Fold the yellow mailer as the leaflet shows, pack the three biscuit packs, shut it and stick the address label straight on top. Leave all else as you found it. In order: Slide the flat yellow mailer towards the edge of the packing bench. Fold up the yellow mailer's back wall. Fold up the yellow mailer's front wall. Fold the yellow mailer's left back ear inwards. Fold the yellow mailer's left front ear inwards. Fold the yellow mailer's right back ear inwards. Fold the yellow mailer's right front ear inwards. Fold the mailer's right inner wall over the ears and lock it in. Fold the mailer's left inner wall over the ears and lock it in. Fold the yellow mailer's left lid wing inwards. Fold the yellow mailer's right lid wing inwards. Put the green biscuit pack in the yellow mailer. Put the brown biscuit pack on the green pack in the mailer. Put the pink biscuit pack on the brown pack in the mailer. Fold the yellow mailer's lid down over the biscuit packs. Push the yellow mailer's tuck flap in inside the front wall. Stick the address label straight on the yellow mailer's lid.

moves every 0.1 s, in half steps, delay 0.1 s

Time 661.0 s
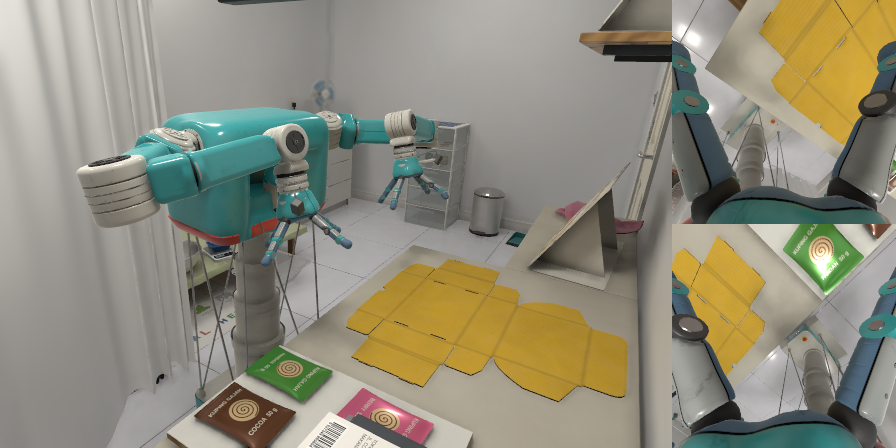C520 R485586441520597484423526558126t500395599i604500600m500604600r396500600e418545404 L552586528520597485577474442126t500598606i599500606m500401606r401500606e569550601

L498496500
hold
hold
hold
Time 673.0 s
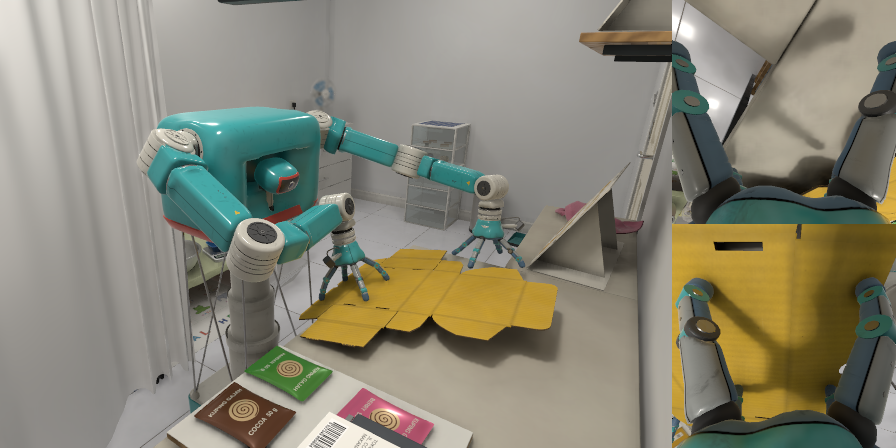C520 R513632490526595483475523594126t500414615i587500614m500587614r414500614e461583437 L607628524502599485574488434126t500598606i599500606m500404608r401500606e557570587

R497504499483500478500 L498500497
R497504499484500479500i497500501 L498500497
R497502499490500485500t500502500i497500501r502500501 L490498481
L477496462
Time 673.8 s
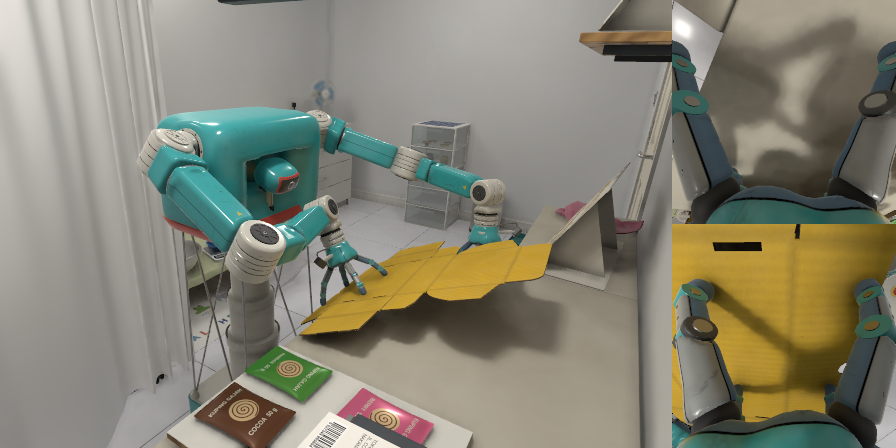C520 R513632490542587473481537591126t500415614i586500615m500586615r414500615e461584438 L600628513502599485574488434126t500598606i599500606m500404608r401500606e556570580

R502502499504500509500t500509505i483500508m500481508r517500508 L485494469500504500500
R501500497510500519500t500509505i483500508r517500508 L499490484
R503502493514500524500i488500506m500487506r513500506 L505490489502506499500
R503504493514500524500t500503502i495500502m500496502r507500503 L505490489502506499500
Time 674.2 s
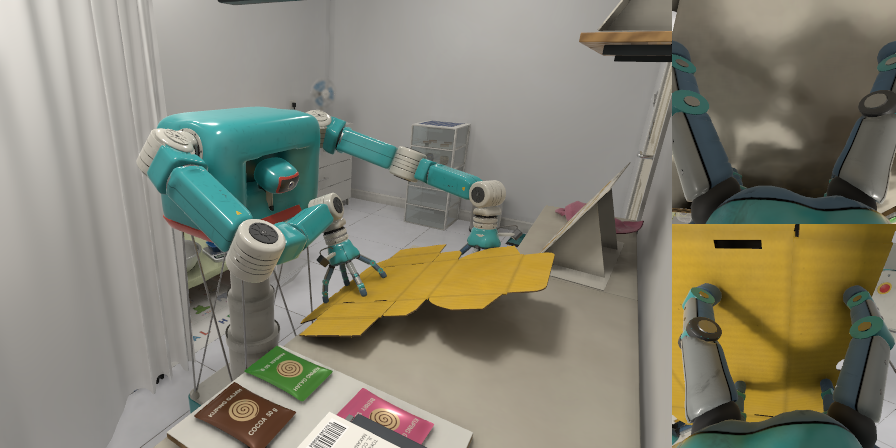C520 R512632491534591478478530593126t500419617i577500619m500576619r419500618e461583438 L598627507502599485573488432126t500598606i599500606m500404608r401500606e554569574

R503506493514500524500t500501501i500500501m500501500r504500502 L505488489502506499500
R502508496516498525500t500499500i502500499m500503499r502500501 L505488489500506500500
R502510496518498527500t500499500i504500498m500505498r501500501 L505488489501506502500
R501510494518498527500i504500497r500500501 L505486489501504502500
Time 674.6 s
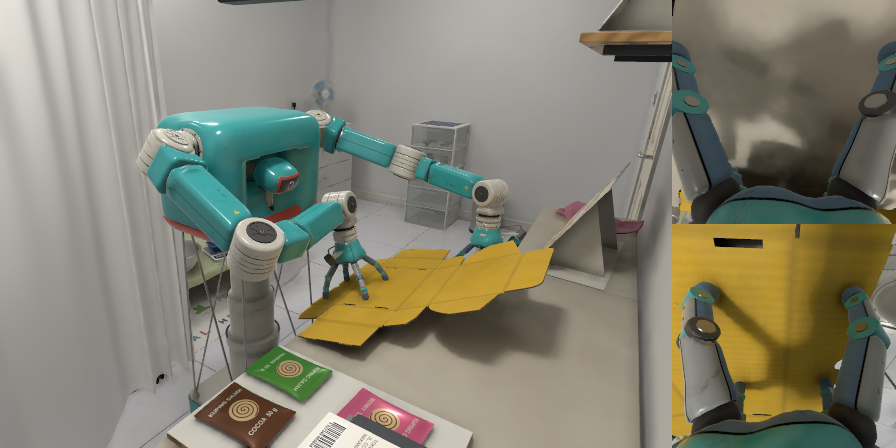C520 R513631491519597488475517595126t500417616i578500620m500577620r418500617e461582437 L599626505502599486569489429126t500598606i599500606m500404608r402500607e553568570

R501512494519496528500t500499499i505500497m500505497r500500501 L505486489502504499500r498500498
R501512497519496528500i504500498r501500500 L503488491502506499500
R501512497515496523500m500503498r501500500 L499484496501508502500r497500497
R499512498512496518500i502500499r501500500 L490482499502510503500r496500496
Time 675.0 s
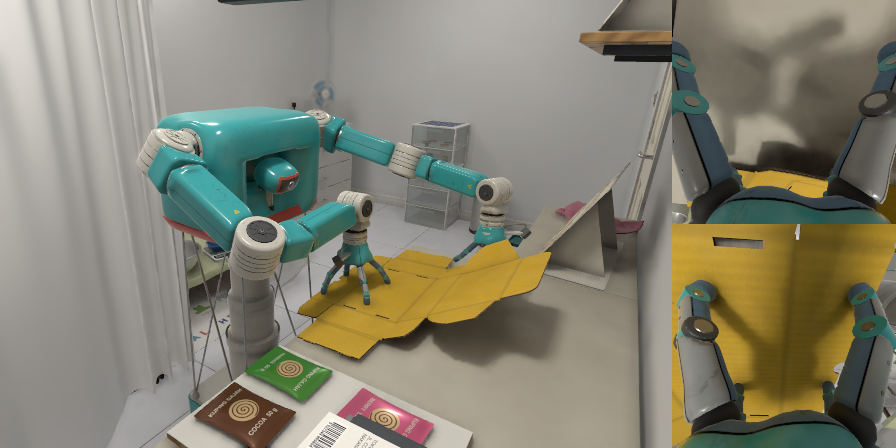C520 R513631490503600498474503596126t500415615i582500617m500582617r415500615e462582438 L601624504502599488566490426126t500598606i599500606m500404608r404500609e552565565

R497512499511496517500t500501501i500500501m500501500r503500501 L488480503504512502500r494500494
R497512499510498515500t500504503i495500503m500495503r508500504 L488482503504512502500
Rt500509505i489500505m500489505r513500507 L491488501r493500493
R496516498508496509500t500510506i487500505m500487506r515500508 Lr492500492
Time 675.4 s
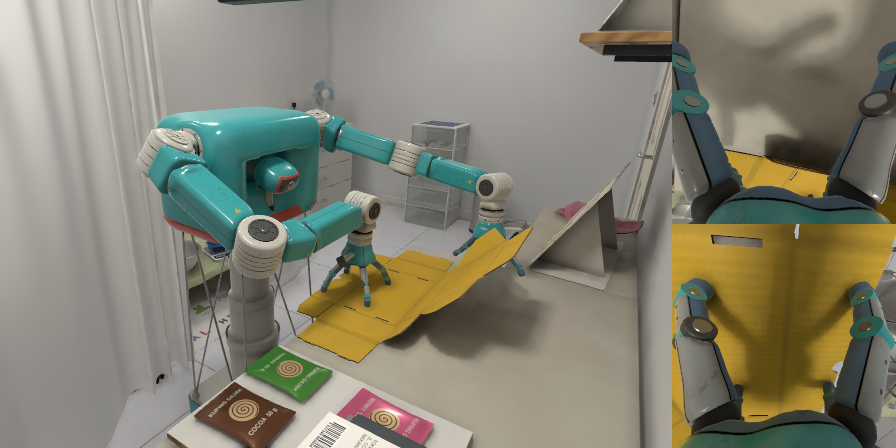C520 R513631490497600502474497597126t500414614i581500618m500582617r414500614e462582439 L599621505500600491561493421126t500598606i599500606m500404608r405500609e552563565

R496516498t500508505i494500503m500493503r512500507 Lr492500491
Rt500506504i499500500m500501500r508500505 Lr491500491
Rt500504503i504500498m500505498r505500503 L496498498r491500490
R497518499505496508500t500503502i505500497m500506497r504500502 Lr491500490
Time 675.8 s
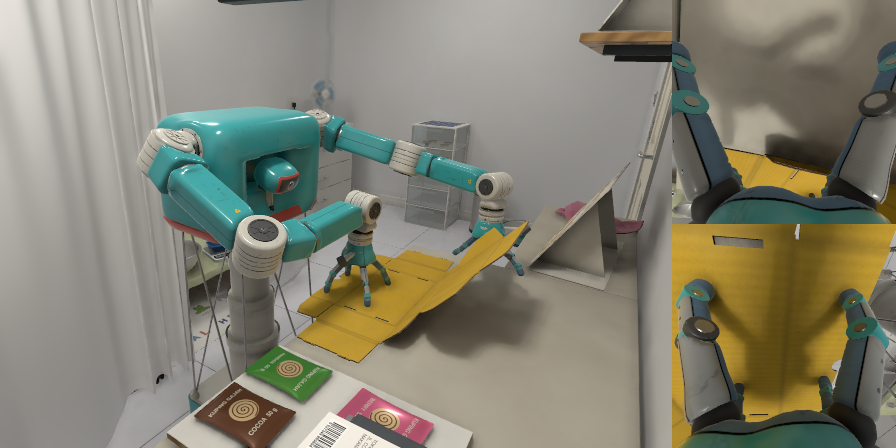C520 R513630490497600502474497597126t500414615i575500620m500575621r415500616e462582439 L599621505500600491560493421126t500598606i599500606m500404608r404500609e552563565

Ri506500497m500506497r503500502 Lr491500489
Rt500502501i505500497m500505497r502500501 Lr491500489
Ri504500498m500504498 L487500506499490496500r491500488
Rt500502501r502500501 L474504515500478486500r491500488
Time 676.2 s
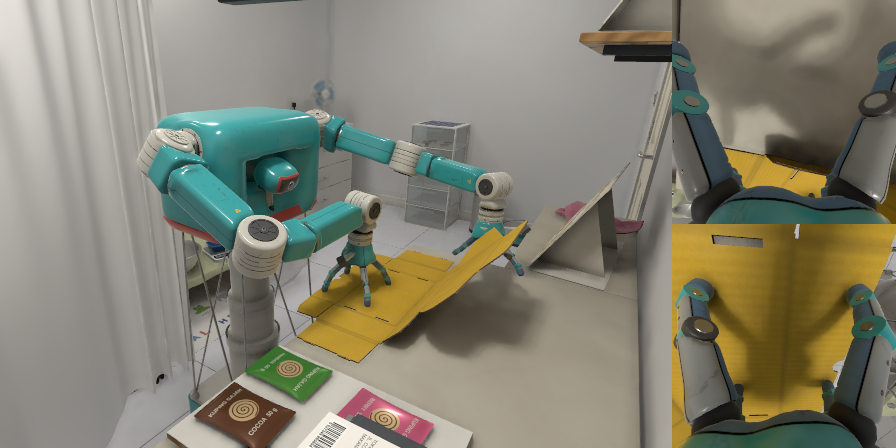C520 R513631490497600502474497597126t500414614i581500617m500581617r415500615e463582439 L598621505501600491561493421126t500598606i599500606m500404608r403500608e553563565

Ri501500500m500501500r503500502 L467508522500472481500r491500488
Rt500505503i496500502m500496502r507500504 L467508522497472481500r493500489
Rt500507505i492500504m500492504r510500506 L476514518488480486500r495500490
Rt500508505i491500504m500491504r512500506 L484520515477488491500r496500491
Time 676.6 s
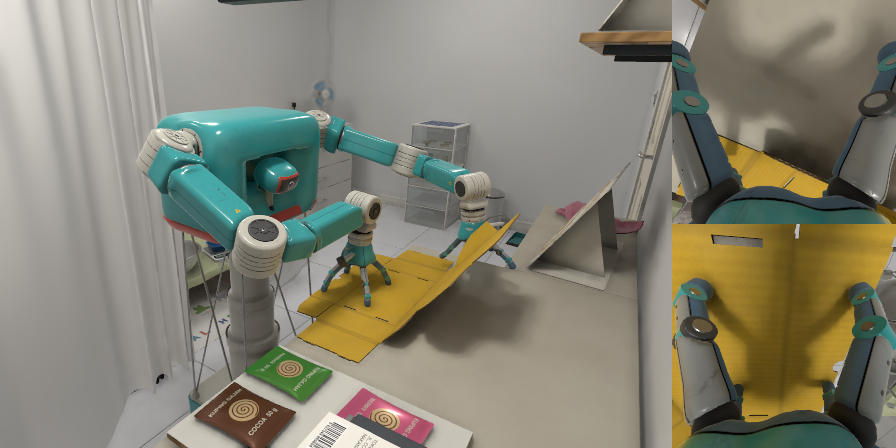C520 R513631490497600502474497596126t500414614i581500617m500581618r414500614e463582439 L593622509516598491574482435126t500598606i599500606m500403608r399500603e556568579

Ri494500503r511500506 L490526514471494495500r496500491
Rt500506503i499500500m500499500r508500504 L492530513469498496500r496500492
Rt500504503i503500499m500503499r505500504 L494524509479500497500r497500492
R496516498t500503502i505500498m500505498r503500503 L494520506492502498500r496500491
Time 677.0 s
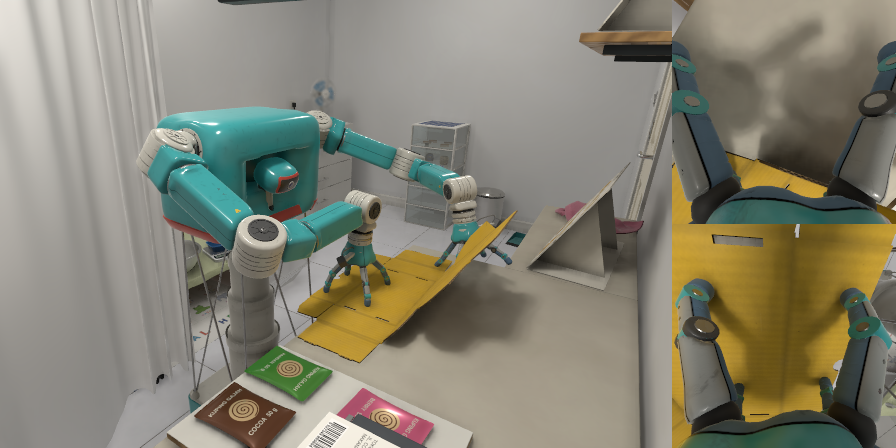C520 R513630490497600502473497596126t500414615i576500620m500576620r416500615e463582439 L592625510520594472577467445126t500598606i599500606m500401606r397500601e557574592

R498506497503502505500i505500498m500505498r502500502 Lm500500499r496500490
R499492496501506502500t500502501i504500497m500504497r502500501 Lm500500499r495500490
R499478496499508498500i503500498m500503498 Lm500501499r495500489
R501470497497508495500i503500498m500503498r500500499 Lm500503501r495500489
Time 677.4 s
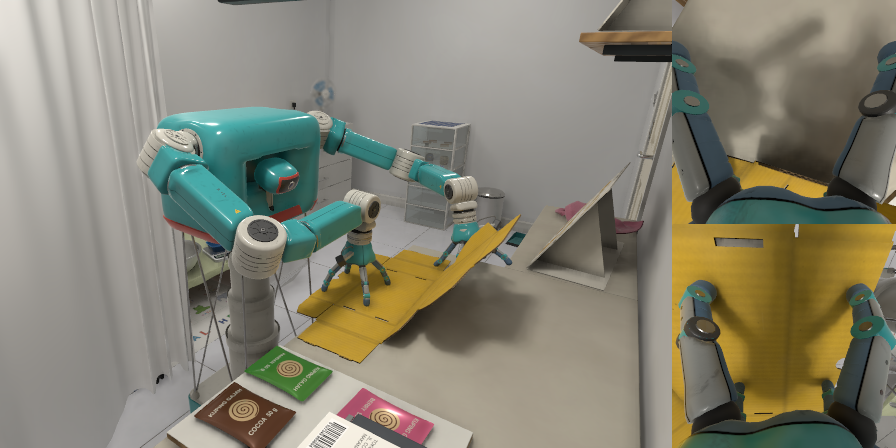C520 R513629490498600502476498597126t500416616i581500617m500581618r417500617e462582438 L592625510518594472577469445126t500598606i599500606m500399604r396500601e557574593

R501476502496506498500t500498499i504500498m500504498r497500498 Lm500505503r496500491
Lm500506503r497500491
R500496500500500500500 Lm500506503r497500491
Lm500505502r497500491
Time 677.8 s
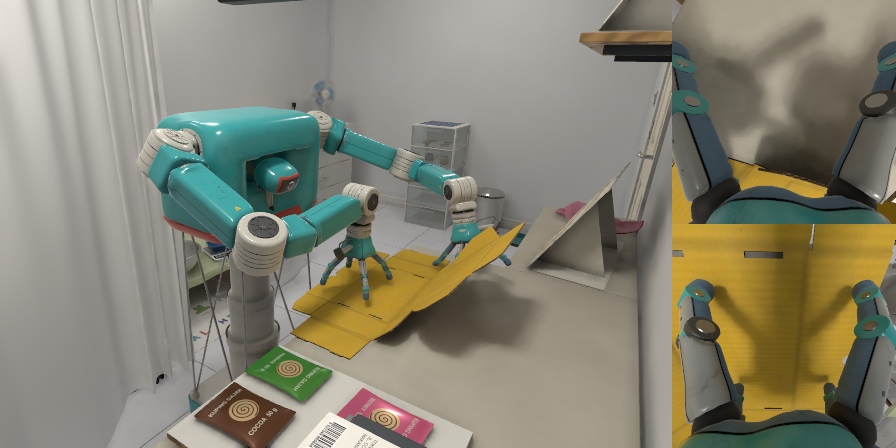C520 R513626490500600500480500598126t500414615i585500615m500585616r415500615e463580438 L592626510518594472577469445126t500598606i599500606m500398603r395500599e557574593

Lm500504501r497500491
R499498503 Lm500503500r497500491
Lm500503500r497500492
Lm500502499r497500491
R501500502 Lm500502499r497500492
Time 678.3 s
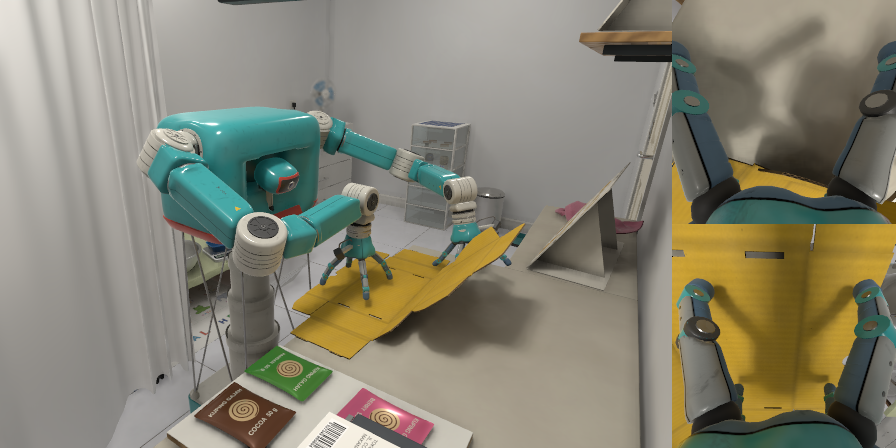C520 R513626490500600500479500598126t500414615i585500615m500585615r414500615e463580438 L592626510518594472577469445126t500598606i599500606m500398602r395500599e557574593

Lm500501498r497500491
Lm500501498r497500491
Lm500501498r497500491
Lm500501498r497500491
